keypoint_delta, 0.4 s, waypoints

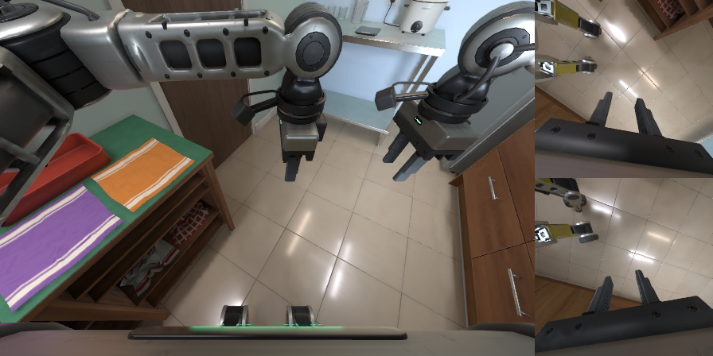R 262 270 245, 0 100 0, 0 0 100, 40. L 45 271 246, -1 100 0, -1 0 100, 40. Base. Head 0 51. Camera 1301, 0 78 62, 100 0 0

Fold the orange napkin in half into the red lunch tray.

R500500500500500499500500499 L500500500 B579510651 E501500
